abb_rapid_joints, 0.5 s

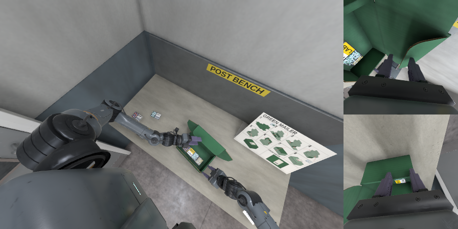R joints 56 45 -109 94 -27 -2 35, 353 -139 89, -3 51 -86, -100 -5 0, 47. L joints 16 41 -80 100 27 -8 -39, 421 40 181, 72 -61 -32, 42 2 91, 42. Torso joints 634. Base. Camera 199 44 943, 26 30 -92, 76 -65 0
T_ROB_R: MoveAbsJ [56.2,45.3,-109.4,94.3,-27.5,-1.6,35.2], vmax, fine, tool0;
T_ROB_R: g_MoveTo 46.7;
T_ROB_L: MoveAbsJ [15.8,41.0,-79.6,100.1,27.3,-7.6,-38.8], vmax, fine, tool0;
T_ROB_L: g_MoveTo 41.8;
Set_torso [633.7];
Set_base [0.0,0.0,0.0];

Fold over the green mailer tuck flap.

T_ROB_R: MoveAbsJ [55.9,44.7,-109.6,93.7,-27.7,-2.1,35.4], vmax, fine, tool0;
T_ROB_L: MoveAbsJ [13.4,43.4,-80.3,104.1,28.6,-8.4,-40.0], vmax, fine, tool0;
T_ROB_L: g_MoveTo 35.8;
Set_base [0.1,0.1,0.0];
